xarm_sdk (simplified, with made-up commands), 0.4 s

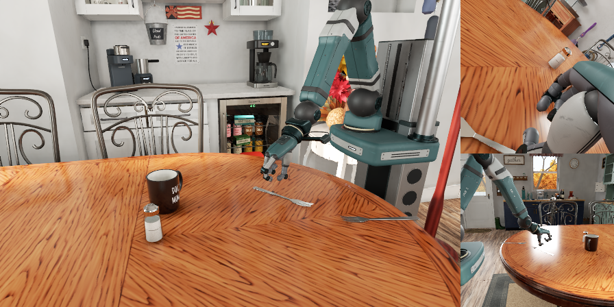R 491 268 48, 21 13 -97, 85 47 25, 15, tips 17 25 106, 18 66 107, 6 44 74. Camera 747 982 395, -17 -93 -33, -98 19 -2
arm.set_servo_cartesian([491.4, 268.5, 48.3, 165.6, -0.5, 118.8])
arm.set_gripper_position(135)
arm.move_thumb(16.9, 24.6, 106.1)
arm.move_index(17.7, 66.0, 106.7)
arm.move_middle(6.2, 43.6, 73.7)

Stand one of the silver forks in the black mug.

arm.set_servo_cartesian([459.3, 281.5, 19.0, 177.3, -0.8, 121.2])
arm.set_gripper_position(34)
arm.move_thumb(18.2, 34.8, 102.9)
arm.move_index(19.3, 56.2, 103.8)
arm.move_middle(6.8, 43.4, 71.0)
